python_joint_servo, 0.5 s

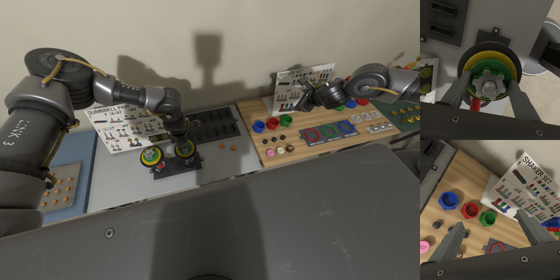R joints 76 85 -93 121 -46 -40 -111, 481 -537 364, 61 -22 -76, 48 -66 57, 84. L joints 89 0 -121 99 -59 -6 -79, 433 35 237, 0 0 -100, -100 -7 0, 61. Torso joints 928. Base. Head -14 62. Camera 112 -16 859, 46 -11 -88, -24 -97 0
right.servo_j([1.320, 1.481, -1.616, 2.111, -0.811, -0.704, -1.939])
right.gripper.move(0.084)
left.servo_j([1.549, 0.005, -2.114, 1.726, -1.031, -0.103, -1.375])
left.gripper.move(0.061)
torso.move(0.928)
base.move(0.000, 0.000, 0.000)
head.move(-0.241, 1.080)

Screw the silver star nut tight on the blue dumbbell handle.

right.servo_j([1.196, 1.271, -1.670, 2.060, -0.789, -0.624, -2.071])
right.gripper.move(0.046)
left.servo_j([1.444, 0.052, -1.955, 1.697, -1.198, -0.177, -0.327])
base.move(0.000, 0.000, 0.001)
